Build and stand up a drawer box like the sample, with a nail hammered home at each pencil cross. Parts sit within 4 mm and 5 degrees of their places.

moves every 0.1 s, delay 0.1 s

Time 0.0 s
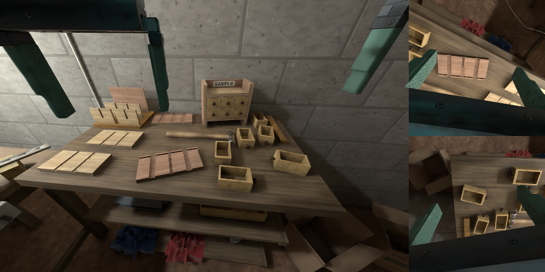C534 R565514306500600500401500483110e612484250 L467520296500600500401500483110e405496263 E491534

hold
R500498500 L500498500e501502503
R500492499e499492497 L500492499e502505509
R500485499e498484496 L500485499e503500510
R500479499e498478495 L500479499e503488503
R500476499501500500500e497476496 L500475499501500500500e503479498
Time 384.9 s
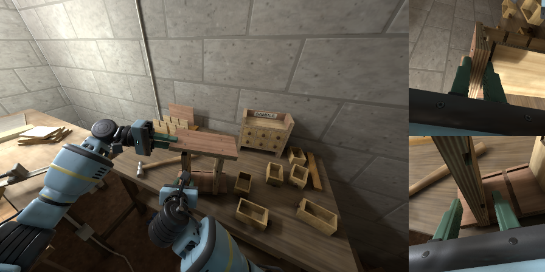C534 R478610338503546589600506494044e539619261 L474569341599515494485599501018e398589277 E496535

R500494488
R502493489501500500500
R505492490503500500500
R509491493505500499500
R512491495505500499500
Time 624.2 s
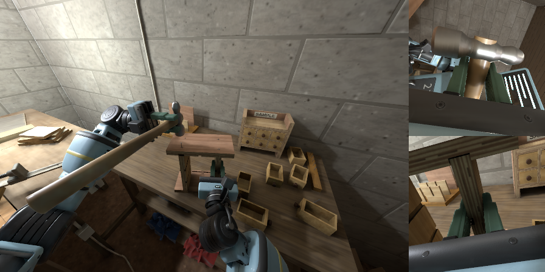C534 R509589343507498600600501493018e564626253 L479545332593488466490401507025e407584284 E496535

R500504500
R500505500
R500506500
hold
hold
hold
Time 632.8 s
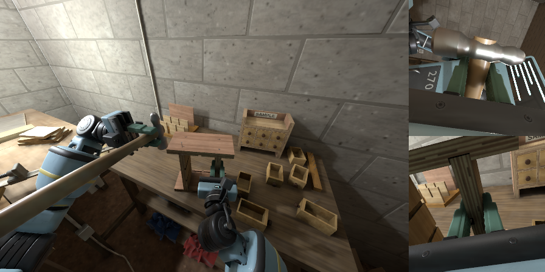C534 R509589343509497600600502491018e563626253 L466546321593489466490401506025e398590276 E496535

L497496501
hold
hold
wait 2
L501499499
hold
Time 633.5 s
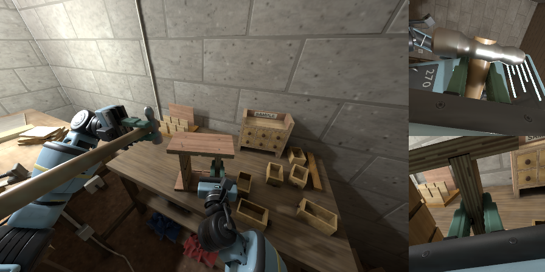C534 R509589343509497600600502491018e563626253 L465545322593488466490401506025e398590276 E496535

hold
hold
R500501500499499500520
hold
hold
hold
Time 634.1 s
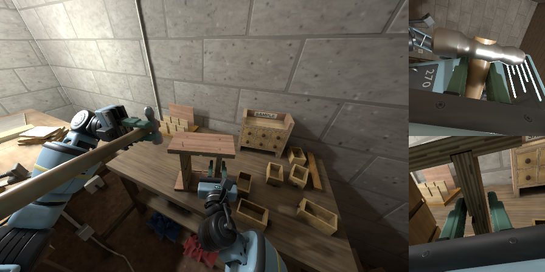C534 R509589343508497600600502492038e564626253 L465545322593488466490401506025e398590276 E496535

hold
hold
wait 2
R499500489500500500508
R498500477
R497498466500499500500
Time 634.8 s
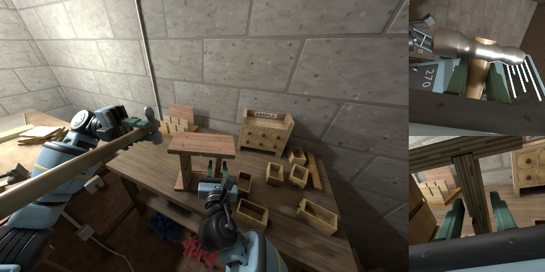C534 R508589340508498600600501492046e564627250 L465545322593488466490401506025e398590276 E496535

R496491461500498499500 L500499499
R496476468499497498500
R495461481499495497500
R495451493499493496500
R496449500499493496500
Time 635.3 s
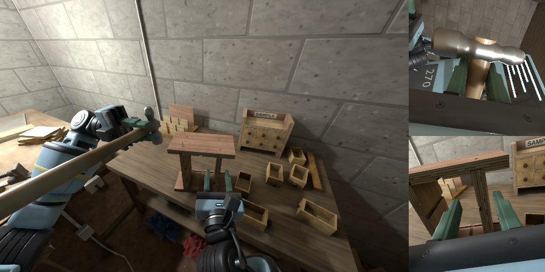C534 R506577325501499600600498499046e560627250 L465545321593488466490401506025e398590276 E496535

R496448501499493496500
R496448501499492496500e477478543
R496448502499492497500e484468554
R496448502499493497500e484462555
R496448502499493496500e486454554
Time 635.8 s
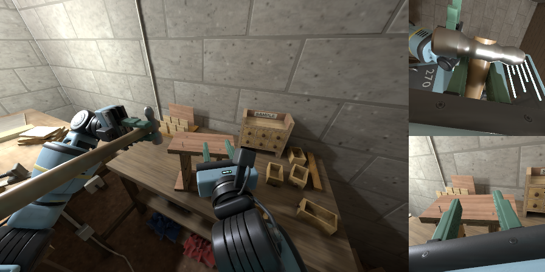C534 R504549326487501599599491513046e548613274 L465545321593488466490401506025e398590276 E496535

R495449501498492496500e491448551
R495453500498490496500e499446546
R494460499498488495500e507451538
R493481498498485494500e517471522
R492500495498483495500e525492508
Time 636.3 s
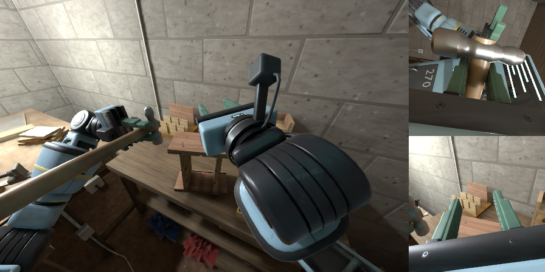C534 R501525325469506595593483532046e549589296 L465545321593488466490401506025e398590276 E496535

R492513494498482496500e531505500
R492518494499482495500e534509497
R492519493499482495500e536508496
R492519492498482495500e537505495
R492519492498482495500e538502494
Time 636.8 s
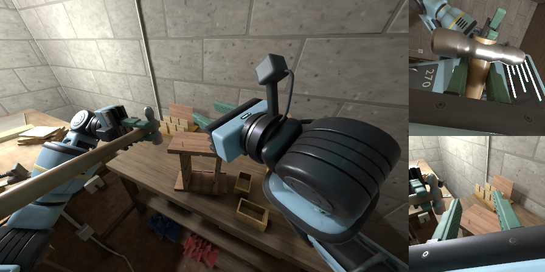C534 R496532322441513579576476561046e568591295 L465545321593488466490401506025e398589276 E496535

R492518492498482495500e538500493
R493519492498482495500e538498492
R493519492498482496500e537495492
R493519492498482495500e536492493
R494518491498482495500e534487494
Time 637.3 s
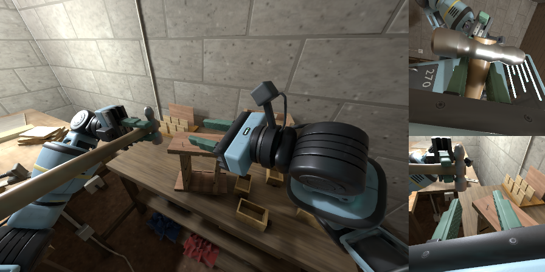C534 R492543318420522555550473582046e587589291 L465545321593488466490401506025e398590276 E496535

R494516491499484496500e540474495
R494516491499485496500e549452498
R496512493499487496500e547439498
R497509495499491497500e532445498
R498506496499494498500e521454497
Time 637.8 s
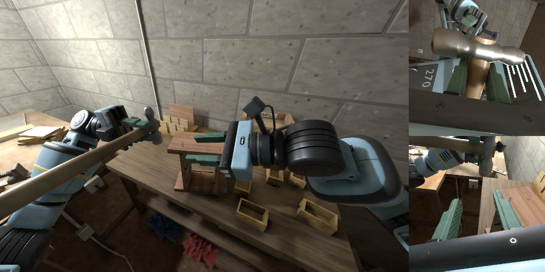C534 R489550314410530532523472593046e608566290 L465545321593488466490401506025e398589276 E496535

R500506498499496499500e516458496
R498504496500495499500e513454496
R494506493500493498500e505446498
R495505494499494498500e501440496
R502505501499497499500e502439490 Le500501500
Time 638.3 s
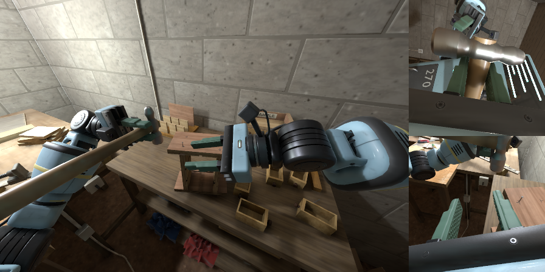C534 R487554311408532522513472595046e614540288 L465545321593488466490401506025e398590276 E496534

R499505498499496500500e492439491
R492507492498493500500e479434493
R495507494499494498500e471430489
R507504504e471431480
R510501506501499498500e477451482
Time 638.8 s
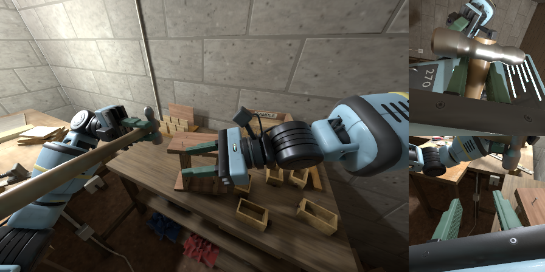C534 R486556310407534513504474596046e604505281 L465545321593488466490401506025e398589276 E496535

R506503503500498498500e484476492
R501506499500496498500e488489499
R499506498500495498500e487492501
R496509499499491496500e477487503
R493512502499488493500e467485505
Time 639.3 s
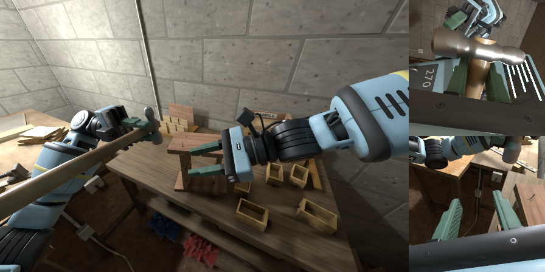C534 R488559311407536507497474596046e595495279 L465545322593488466490401506025e398590276 E496535

R490504519501496492500e471489505
R488492538504507492500e480493503
R488482546506513493500e484492500
R488483544505515493500e482493500
R487493537504513495500e483500507
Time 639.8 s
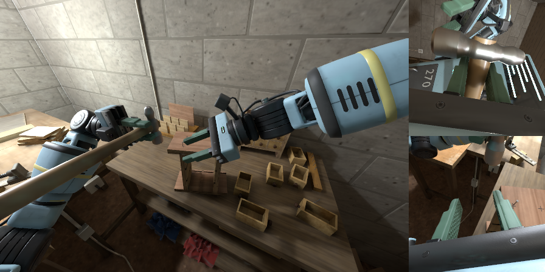C534 R482556327414549513498470595046e582490281 L465545321593488466490401506025e398590276 E496535

R485506528503509497500e487509514
R488515517502505498500
R491517507
R495510501
hold
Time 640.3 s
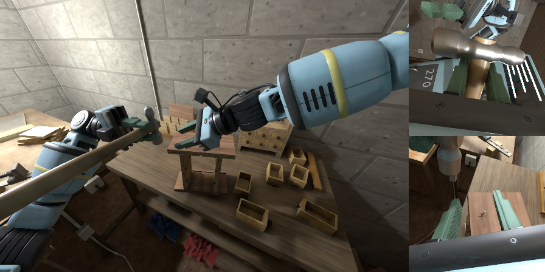C534 R475561337418552525507466594046e577496287 L465545321593488466490401506025e398590276 E496535

hold
hold
R501507503499501500497
R502514505
R502515504
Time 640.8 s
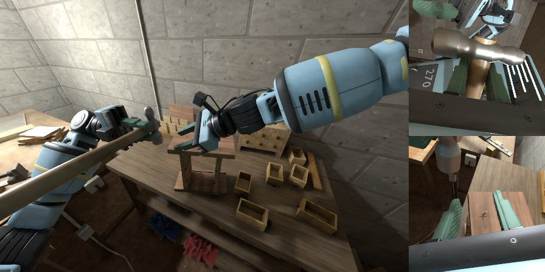C534 R475563338418552525508467594046e578498289 L465545322593488466490401506025e398590276 E496535

R501511501500500501500
R500506499
hold
hold
R500500500
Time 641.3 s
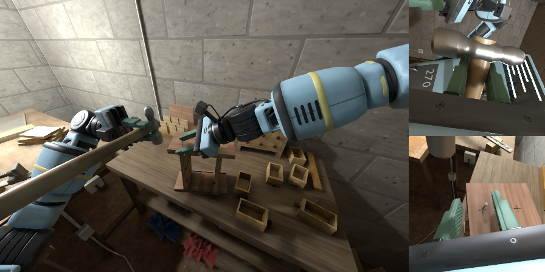C534 R476567339418551525508467594043e580502291 L465545322593488466490401506025e398590276 E496535

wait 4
R500501500
R500502500
R500502500
R500502499
R500502499500500499500
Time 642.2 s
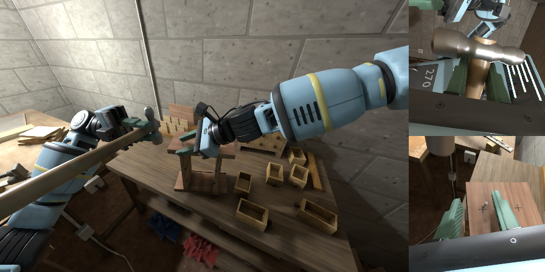C534 R476568339418551525508467594043e580503292 L465545322593488466490401506025e398590276 E496535

hold
hold
hold
R500500500500500500483
hold
hold
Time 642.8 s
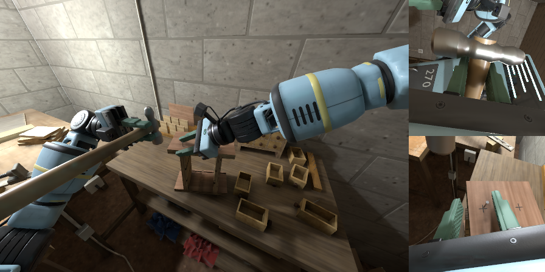C534 R475568339418552525508467594033e579502292 L465545322593488466490401506025e398590276 E496535

hold
hold
hold
R500501500500500500506
hold
hold
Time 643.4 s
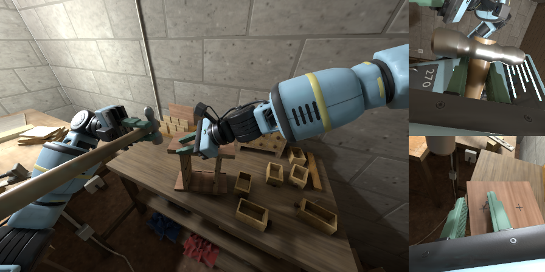C534 R475568338418552524508468594031e579502292 L465545322593488466490401506025e398590276 E496535

hold
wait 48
R500501500501501500490
hold
hold
hold
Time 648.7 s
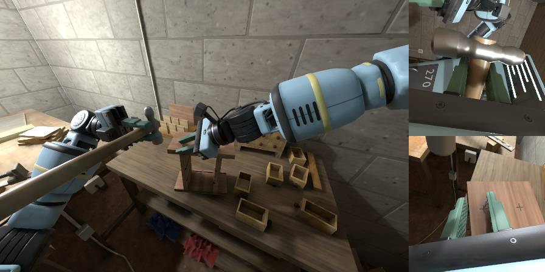C534 R475568338418552525508468594029e579502292 L465545322593488466490401506025e398590276 E496535

R500501501
hold
hold
hold
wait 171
R500501501501500500510
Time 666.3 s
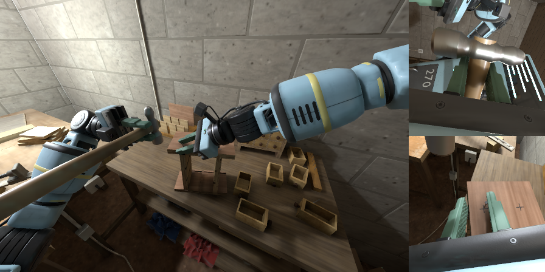C534 R475568338418552525508468594029e579502292 L465545322593488466490401506025e398590276 E496535

R500501501501500500509
hold
hold
hold
hold
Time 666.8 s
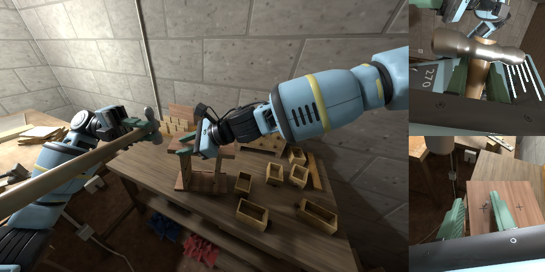C534 R475568339418552525508467594038e579503292 L465545322593488466490401506025e398590276 E496535

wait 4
R501500499500500500519
hold
hold
hold
R500496500
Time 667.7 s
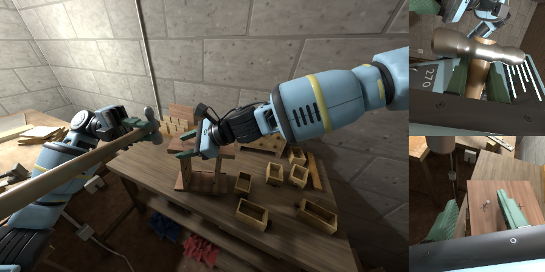C534 R476568338418552525508467594057e579503292 L465545322593488466490401506025e398590276 E496535

R500489500501500499500
R500486499503501498500
R500491497506502496500
R500499495509503494500
R501502494512503493500
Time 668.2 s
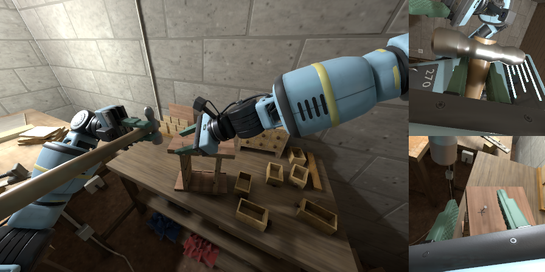C534 R476564338421553530509461592057e578497288 L465545322593488466490401506025e398590276 E496535

R501502493513503493500
R501501494512503493500
R501502496510503494500e499501501
R500505499508503495500e501507505
R501509503505502497500e501511508
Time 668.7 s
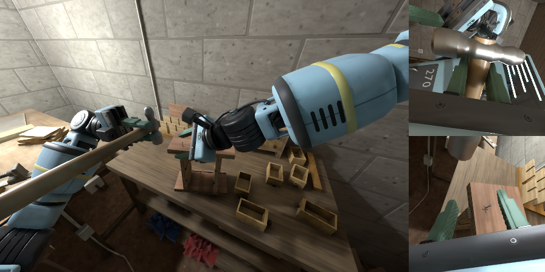C534 R476565335430554546508442581057e578498289 L465545322593488466490401506025e398590276 E496535

R501510505e502512508
R501508506e503511507
Re502507504
hold
hold
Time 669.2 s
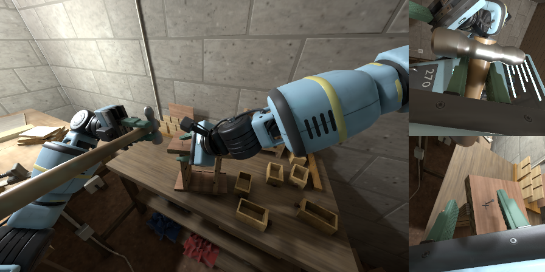C534 R476569337431554549508439579057e579501291 L465545321593488466490401506025e398590276 E496535

R500500500
R500501501
R500502501
R500502501
R500501501
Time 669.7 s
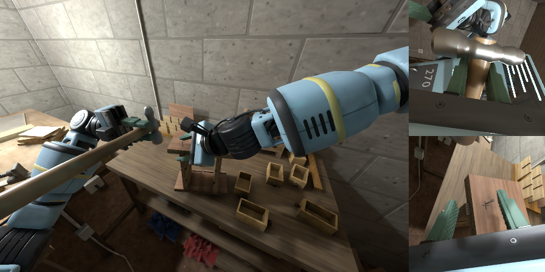C534 R476569337431554548508439579057e579502291 L465544321593488466490401506025e398589276 E496535

R500502501
R500502502
hold
hold
hold
R500500499500500500479
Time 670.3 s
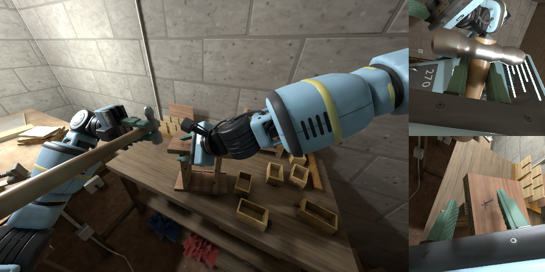C534 R476570338431554548508439579057e579503292 L465545321593488466490401506025e398590276 E496535

hold
hold
hold
hold
hold
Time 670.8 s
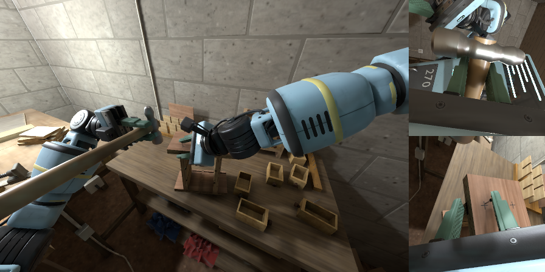C534 R476569338431554548508440579041e579502292 L465545321593488466490401506025e398590276 E496535

R501502501501500499505
hold
hold
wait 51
R500502501501500500490
hold
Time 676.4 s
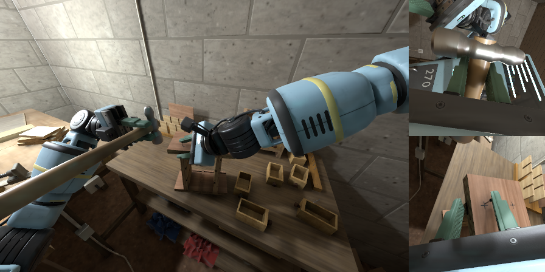C534 R476569338431554548507440579040e579502292 L465544321593488466490401506025e398590276 E496535

R501502501501500499488
hold
hold
hold
hold
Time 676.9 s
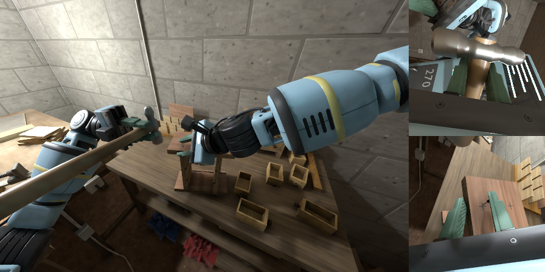C534 R476568338431554548508439579033e579502291 L465545321593488466490401506025e398590276 E496535

hold
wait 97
R500500501500500500500
hold
hold
hold
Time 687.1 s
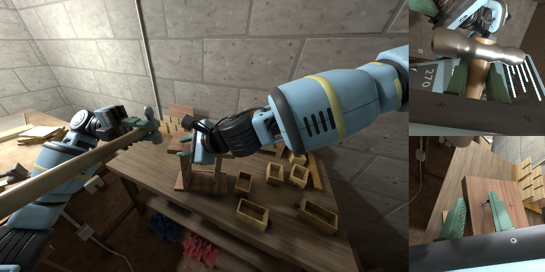C534 R476568338431554547508440580033e579501291 L465544321593488466490401506025e398589276 E496535

hold
R500501500501500500523
hold
hold
R500500500
hold
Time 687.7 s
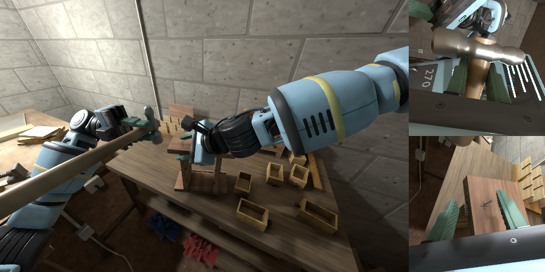C534 R476568338431554548508440579056e579502291 L465544321593488466490401506025e398589276 E496535

hold
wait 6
R500500500500500500507
hold
hold
hold
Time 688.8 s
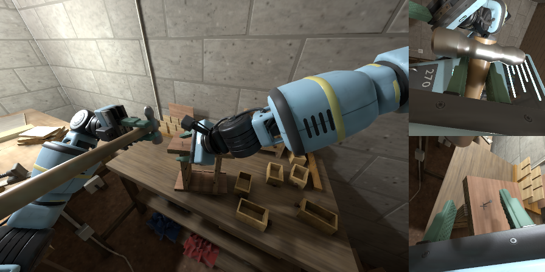C534 R476568338431554548508439579063e579502291 L465544321593488466490401506025e398590276 E496535

R500502500501500499500
R501507501503500498500
R501510502505501498500
R501509502506501499500
R501506501505500499500
R500504501504500499500
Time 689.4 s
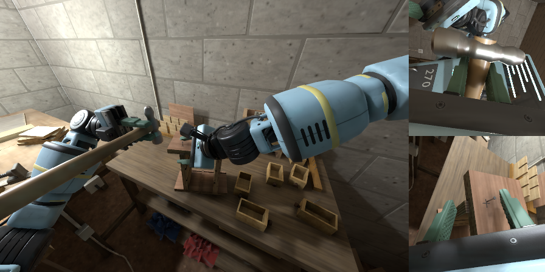C534 R477572339432552553507434574063e580507294 L465545321593488466490401506025e398590276 E496535

R500502500503500500500
R500501500
hold
hold
hold
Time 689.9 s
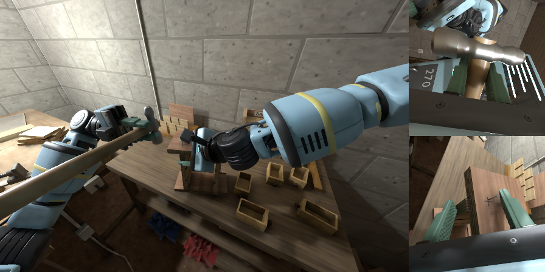C534 R477573339433550554507431572064e580508295 L465544321593488466490401506025e398590276 E496535

R500500499500500500476
hold
hold
R501504501
hold
hold
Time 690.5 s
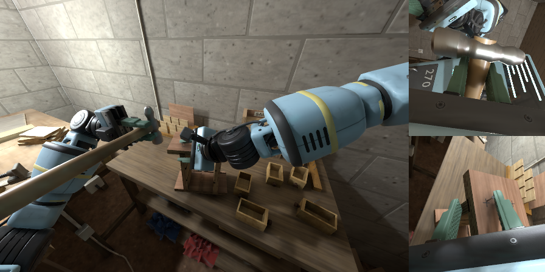C534 R477572339432550554507432573047e580508295 L465545321593488466490401506025e398590276 E496535

hold
hold
hold
hold
hold
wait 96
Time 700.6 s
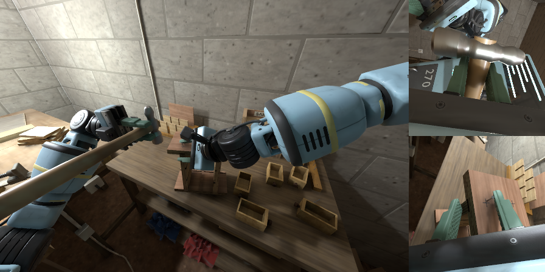C534 R477572339432550553507432573047e580508295 L465544321593488466490401506025e398590276 E496535

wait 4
R501506502501500498482
hold
R501506502
hold
R501506503502501499500
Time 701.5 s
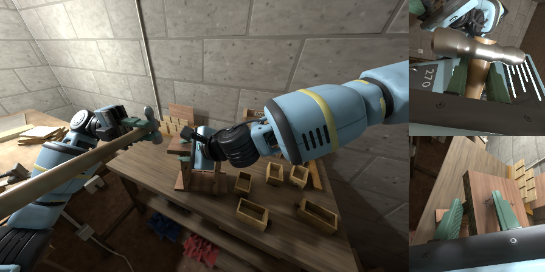C534 R477571339432550553507433573043e580507295 L465544321593488466490401506025e398590276 E496535

hold
hold
hold
hold
hold
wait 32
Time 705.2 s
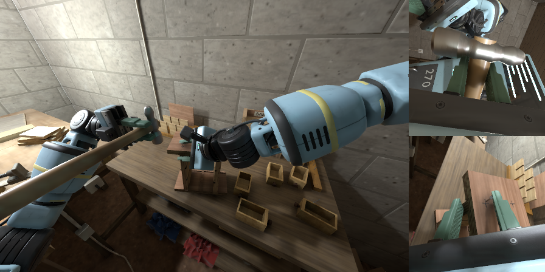C534 R476571339432550553508432573043e580507295 L465544321593488466490401506025e398590276 E496535

hold
hold
hold
hold
hold
R501506502
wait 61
R500500501500500500500
hold
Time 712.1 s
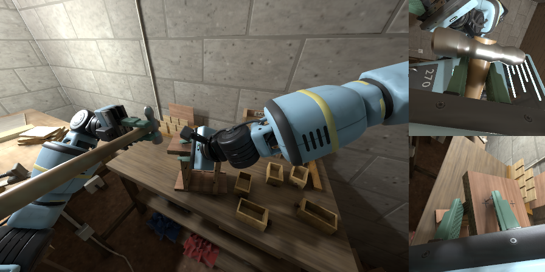C534 R476571338432550553508433574042e580507294 L465544321593488466490401506025e398590276 E496535

hold
R501504502
hold
R500500501500500500500
hold
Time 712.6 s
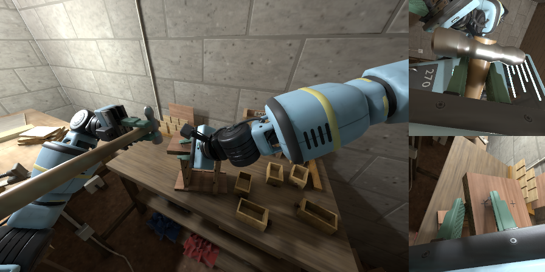C534 R476571338431551552508434575038e580506294 L465544321593488466490401506025e398590276 E496535

hold
hold
hold
R500500500500500500500
hold
hold
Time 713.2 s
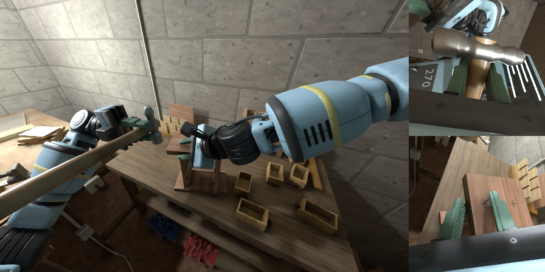C534 R476570337431552550509438578037e580505293 L465544321593488466490401506025e398589276 E496535

hold
R501501502502500499525
hold
R500501500502500500500
hold
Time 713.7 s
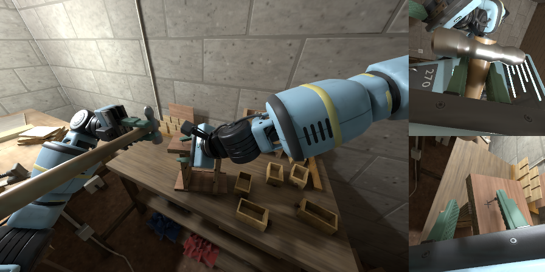C534 R476570338431552550508437577061e580506293 L465544321593488466490401506025e398589276 E496535

hold
hold
R501500500 L501499499
R503500499 L504499499 B501502500
R506500498 L506500498 B503505501
